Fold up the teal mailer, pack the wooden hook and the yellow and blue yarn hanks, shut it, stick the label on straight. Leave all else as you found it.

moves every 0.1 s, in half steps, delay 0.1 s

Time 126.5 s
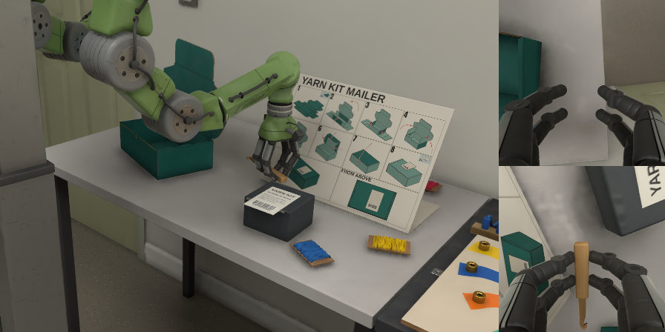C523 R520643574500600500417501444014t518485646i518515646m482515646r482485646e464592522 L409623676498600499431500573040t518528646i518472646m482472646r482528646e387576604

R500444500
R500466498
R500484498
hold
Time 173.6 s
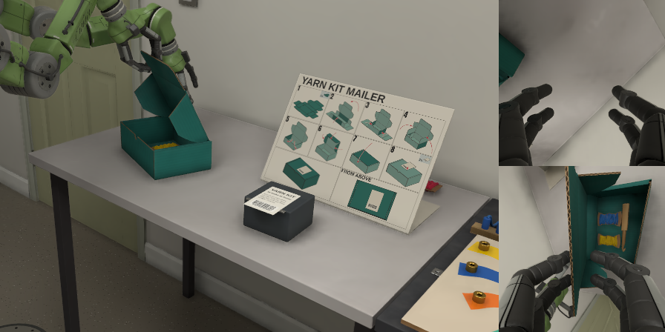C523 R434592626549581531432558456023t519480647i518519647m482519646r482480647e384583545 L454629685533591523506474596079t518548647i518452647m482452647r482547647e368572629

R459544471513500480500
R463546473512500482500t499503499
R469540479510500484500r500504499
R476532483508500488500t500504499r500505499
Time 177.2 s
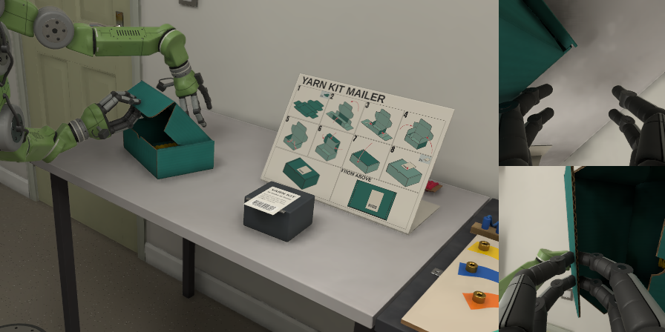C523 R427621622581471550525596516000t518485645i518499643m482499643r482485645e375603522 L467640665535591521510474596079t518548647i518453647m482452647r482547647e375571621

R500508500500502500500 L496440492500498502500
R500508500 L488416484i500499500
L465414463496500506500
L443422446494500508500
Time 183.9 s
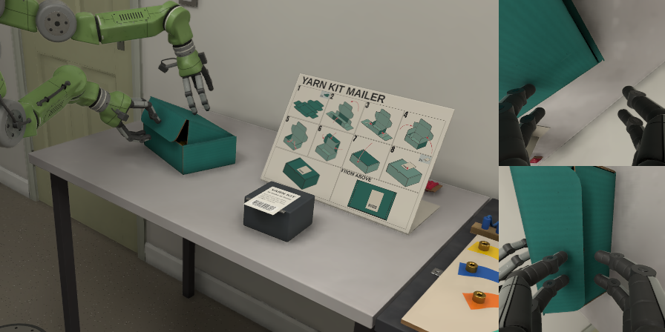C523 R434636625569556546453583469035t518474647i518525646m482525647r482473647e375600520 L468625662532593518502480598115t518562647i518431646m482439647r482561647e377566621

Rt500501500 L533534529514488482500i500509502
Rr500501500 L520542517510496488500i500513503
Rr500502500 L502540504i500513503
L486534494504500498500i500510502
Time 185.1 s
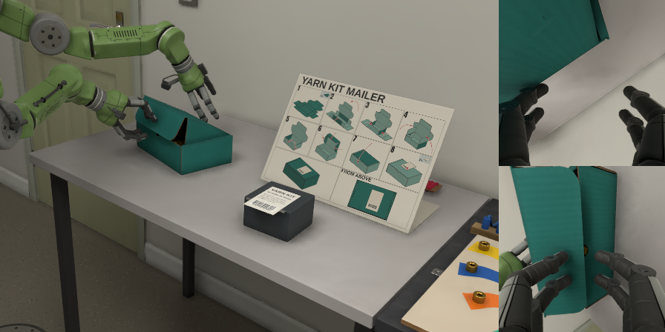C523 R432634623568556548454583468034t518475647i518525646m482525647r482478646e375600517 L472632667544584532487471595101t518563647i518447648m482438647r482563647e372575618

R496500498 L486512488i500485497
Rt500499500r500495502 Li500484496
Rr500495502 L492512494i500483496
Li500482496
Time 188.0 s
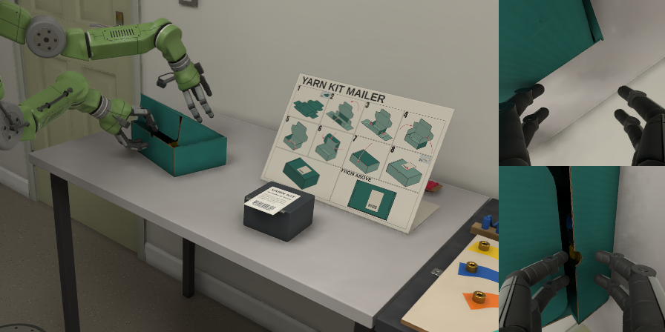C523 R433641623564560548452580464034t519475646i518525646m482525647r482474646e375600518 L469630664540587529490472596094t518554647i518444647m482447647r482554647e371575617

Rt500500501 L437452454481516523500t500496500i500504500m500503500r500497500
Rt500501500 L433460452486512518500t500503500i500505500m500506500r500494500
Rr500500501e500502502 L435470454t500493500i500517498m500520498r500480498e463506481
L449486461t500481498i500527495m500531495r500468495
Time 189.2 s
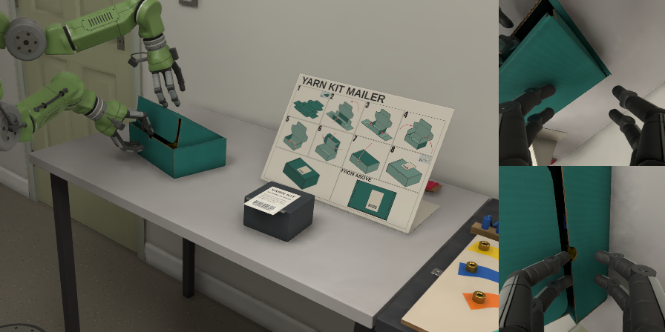C523 R430642620564561546450579464032t518477646i518525646m482525647r482480646e375600516 L448621648528595514504484599076t518548647i518456646m482452647r482548647e360578613

R473492481t500498501r500491501 L494522494
R480492485 L494516494i500492498
L496508496i500497499
Rt500501500r500501500 Li500502500
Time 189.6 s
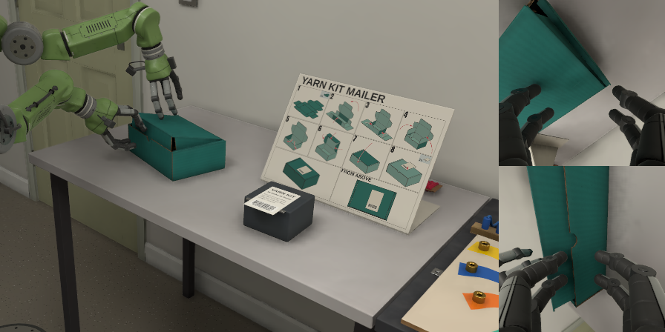C523 R426640617565560547451580465036t518473647i518525646m482525647r482471647e374600511 L447627647527595514504484599094t518548647i518438646m482452647r482548647e358580611

Rr500505499 Li500505501
Li500508501
R494498494t500506499i500495500m500495500r500506499 L496508500i500511501
R486494482r500505500 L494516498i500511501
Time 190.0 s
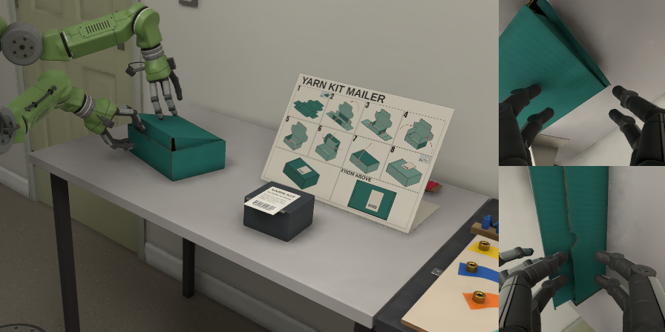C523 R425640617565560547451580465035t518474647i518525646m482525647r482472647e374600511 L446627647528595514504484599092t518548647i518440645m482452647r482548647e358580611

R493484466502498500500t500504500i500496500m500496500r500505500 L494524496i500510501
R517472448504494500500t500501500i500499500r500501500 L494528496i500509501
R540462433506490500500t500504499i500494498m500493498r500506498 L494528496i500508501
R556458426508488500500t500501500i500500501m500500499r500502500 L496526498
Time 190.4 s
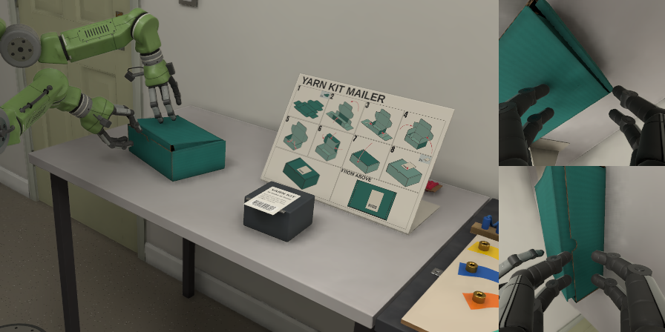C523 R425637611564560549452580465025t518479647i518521646m482521647r482477647e373599504 L446631647527595514504485599082t518548647i518450646m482452647r482548647e357582611

R566456430510490496500t500499500i500501500m500501500 L498520498
R576456440512494490500 Li500503501
R585462458514500482500i500501500 L498508502
R595470479517508474500 L498502504i500500502
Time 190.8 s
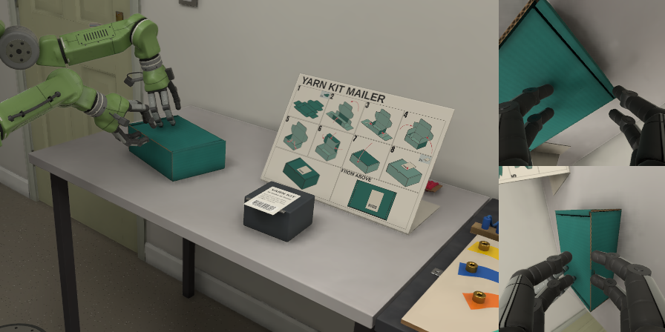C523 R439627596561555557456584467024t518480646i518520646m482520646r482479646e362595494 L445634646528595514504485599078t518548647i518455646m482452647r482548647e357583611

R602476493519514469500 L498500504
R604478501521518467500 Li500500501
R602480499521518465500
R600482493519516467500 Li500501500
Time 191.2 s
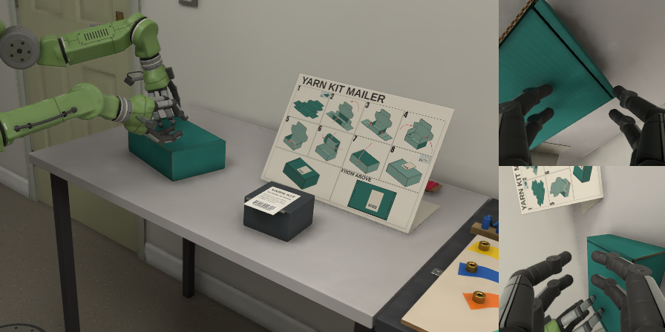C523 R460621593575533558472594482025t518479646i518520646m482520646r482479647e361598501 L445634646527595514504485599079t518548647i518453647m482452647r482548647e357583611

R600488483517512472500 Li500501500
R597494469513508478500 Li500499500
R581502464508504486500
R555504465504502494500
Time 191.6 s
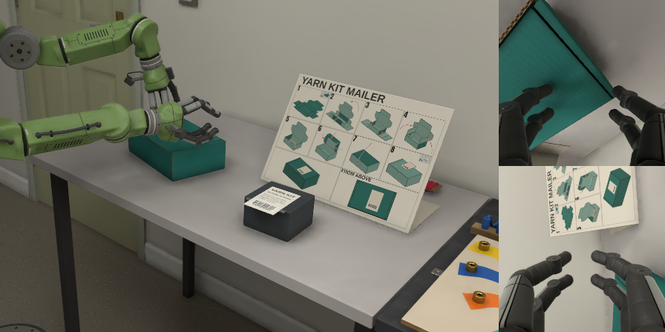C523 R479618591584511554490599494025t518479646i518520646m482520646r482479647e367602510 L445634646527595514504485599079t518548647i518453647m482452647r482548647e356583611

R537502469
R529500469502500500500
R529500471
R535504461500496498500
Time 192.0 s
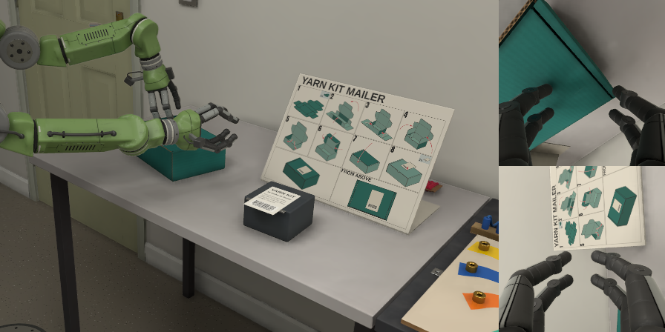C523 R491619582585506553494600498025t518479646i518520646m482520646r482479647e372596514 L445634646527595514504484599080t518548647i518453647m482452647r482548647e356583611

R546508437498492500500
R548514413498490502500 Li500499500
R537514401498486504500
R523516395496482504500e544476493 Li500499500e500504500
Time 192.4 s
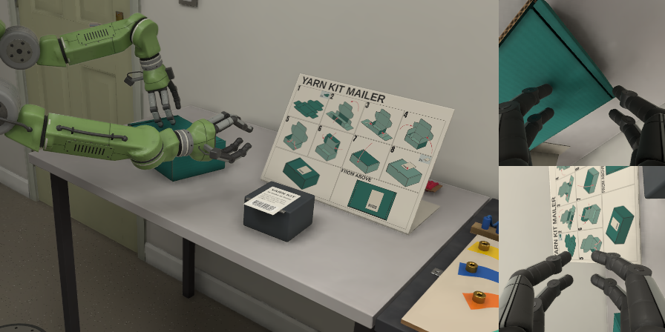C523 R500621570582506557495600497025t518479646i518520646m482520646r482479647e379590517 L445634646527595514504484599080t518548647i518453647m482452647r482548647e356583611

R509514394494478506500
R499512392494476506500 Li500498500
R497512392494476506500
R495512394494476506500
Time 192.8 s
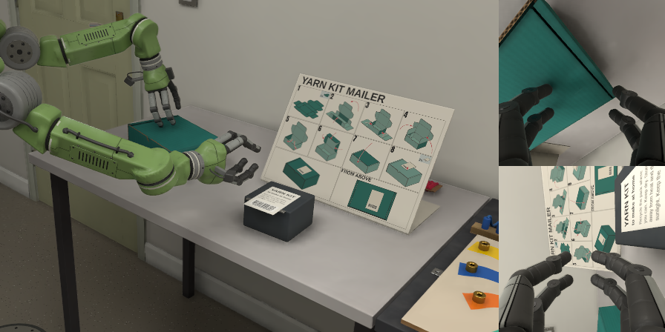C523 R503624548572511569492599493025t518479646i518520646m482520646r482479647e388586514 L445634646527595514504484599080t518548647i518453646m482452647r482548647e356583611

R495512392494474506500
R497512392494474506500
R499512392494476506500 Li500498501
R500524408494478504500
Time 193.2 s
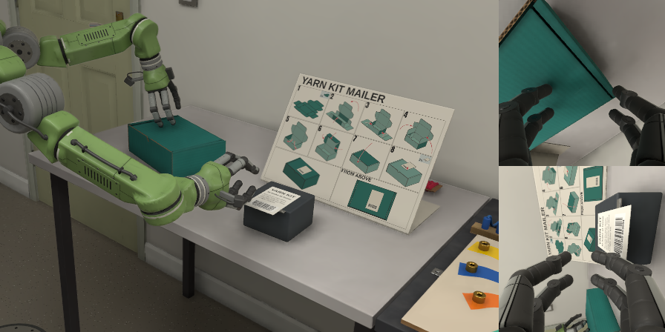C523 R502628525558517580489599488025t518479646i518520646m482520646r482479647e402584503 L445634646528595514504484599080t518548647i518453646m482452647r482548647e356583611

R504550440496484502500e578488436 Li500497501e500498500
R507560474496490502500
R504550496
R502526504 Li500496500
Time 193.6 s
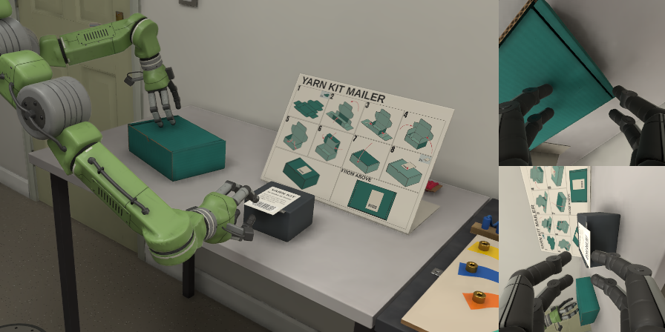C523 R502637511548520586488598484025t518479646i518520646m482520646r482479647e418581490 L445634646527595514504484599079t518548647i518453647m482452647r482548647e356583611

R498512506
Re496516504 Li500496500
Re494516504
R498498502500500500500e496512504 Le500500498
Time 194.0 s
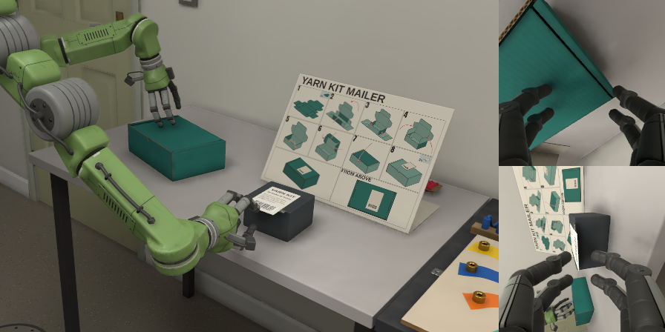C523 R503641511547521586488598483025t518479646i518520646m482520646r482479647e420581488 L445634646527595514504484599080t518548647i518452647m482452647r482548647e356583611

hold
hold
Li500496500
hold
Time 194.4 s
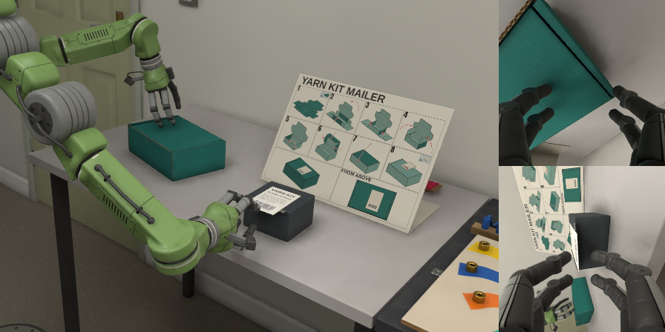C523 R503641512547521586488598483025t518479646i518520646m482520646r482479647e419582489 L446634646528595514504484599080t518548647i518452647m482452647r482548647e356582611

hold
R496496500
hold
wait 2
R506500514t500501500i500498500m500498500r500502500 L498488500
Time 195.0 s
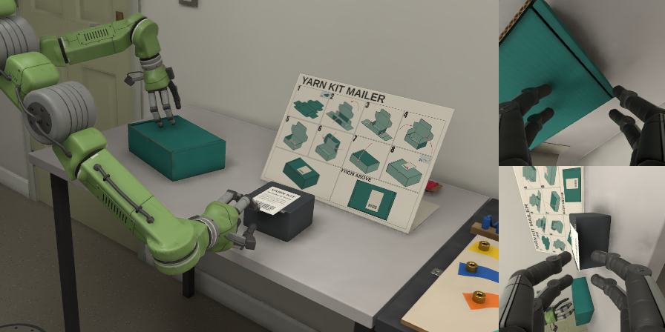C523 R503641511547521586488598483025t518479646i518520646m482520646r482479647e419583489 L446634646528595514504484599080t518548647i518452647m482452647r482548647e356582611

R515500526t500504500i500495500m500496500r500505500 L502476502500500500500
R523498535m500496500 L516462504494494504500i500500499
R527498541t500504500i500495500m500496500r500505500 L530460501488486510500i500502500
R525500537t500504500i500495500m500496500r500505500 L540468497482480516500i500503500
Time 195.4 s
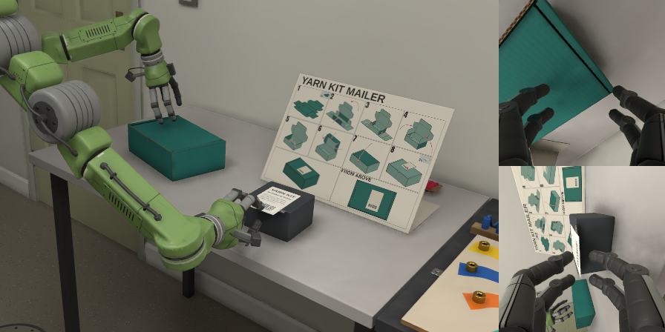C523 R505641515547521586488598483020t518482646i518518646m482518646r482482647e421582491 L446631646527595514504485599083t518548647i518449647m482452647r482548647e359580612

R521500529t500504500i500495500m500496500r500505500 L542482493480478519500
R510500516t500504500i500495500m500496500r500505500 L534488495484482516500
R500498506t500504500i500495500m500496500r500505500 L522490495488486510500
Rt500504500i500495500m500496500r500505500 L508492496494492504500
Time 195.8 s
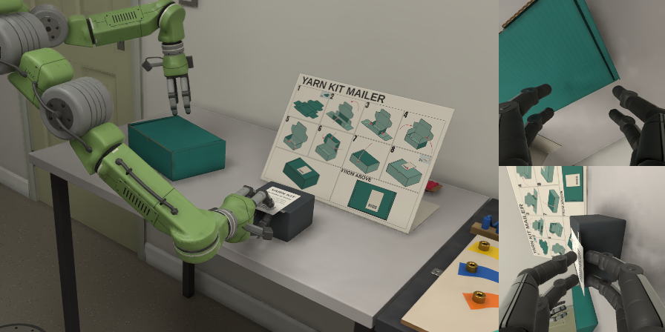C523 R511642522547521586488598483008t518487646i518511647m482513646r482488647e425581493 L455626646513599504490497599081t518548647i518452647m482452647r482548647e374568617

Rt500504500i500495500m500495500r500505500
Rt500504500i500496500m500495500r500505500 L496498500500500500500
R496496500t500504500i500497500m500495500r500501499
R494490496t500501499i500496498m500497499r500504498 L498500500
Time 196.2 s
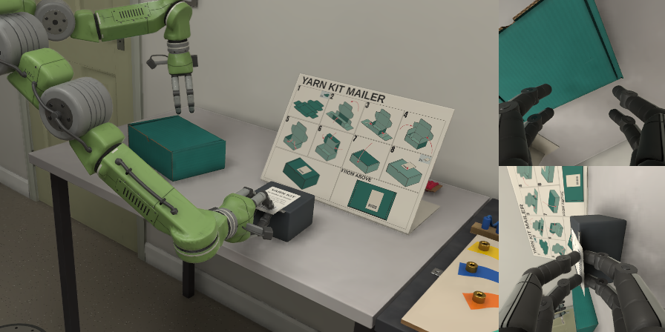C523 R511642522547521586488598483000t518492647i518507647m482508647r482493647e425581493 L457625645510599502486500599080t518548647i518452647m482452647r482548647e377565618

R492482492t500504497i500491495m500493496r500510495
R486472486t500508496i500487493m500488493r500514493 L496498500
R479462479t500508496i500487493r500514493
R477456475i500488494m500488494r500512494
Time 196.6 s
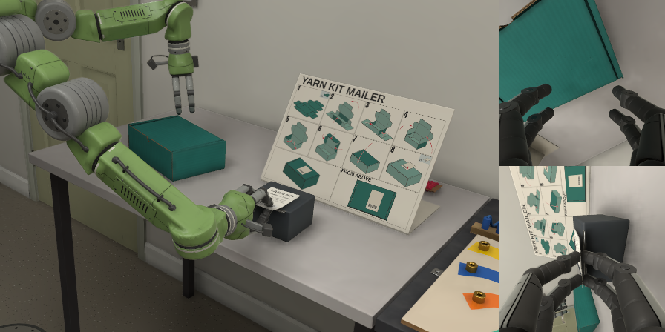C523 R510639521547521586487598483000t518492646i518505646m482507646r482494646e422582494 L457625645510599502486500599080t518548647i518452647m482452647r482548647e377565618

R479450475
R479442475r500512495
R479438475e472496501
R481448478e480498501
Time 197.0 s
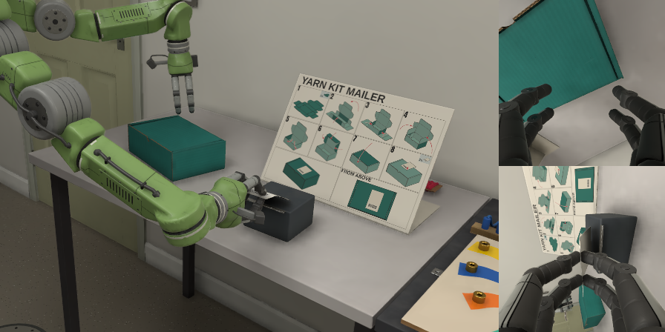C523 R506630516548521585488598483000t518493646i518505646m482506646r482495646e414582494 L457625645510599502486500599080t518548647i518452647m482452647r482548647e377565618

R486460484e490498498
R492478492e498498498
R496490498e502500498
hold
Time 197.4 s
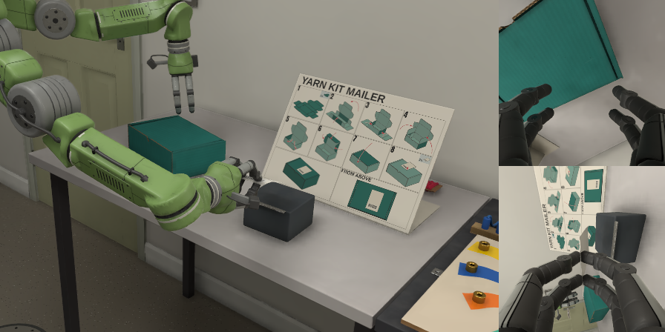C523 R503621512548521585488598483000t518493646i518505646m482506646r482495646e410582494 L457625645510599502486500599080t518548647i518452647m482452647r482548647e377564618

hold
hold
hold
hold
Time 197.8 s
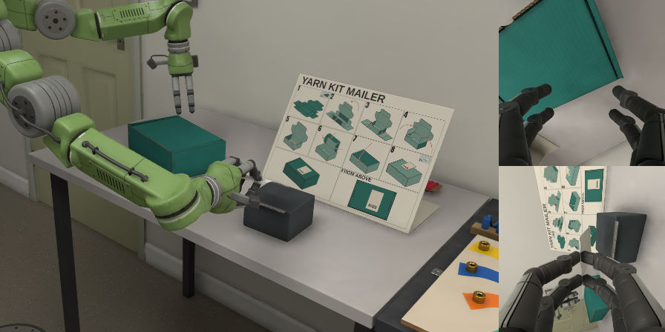C523 R503621512547521586488598483000t518493646i518505646m482506646r482495646e410582494 L457625645510599502486500599080t518548647i518452647m482452647r482548647e377564618

L494496502
hold
L496498500
hold
